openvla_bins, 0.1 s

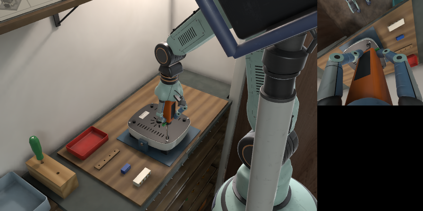R 33 35 1044, -1 79 62, -100 -6 6, 38, tips 0 -27 145, 20 12 145, -26 16 145. Base. Camera 892, 0 -79 -61

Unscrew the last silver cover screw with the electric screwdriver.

128 128 128 128 128 128 42 128 128 128 128 128 128 128 128 128 128 128 128
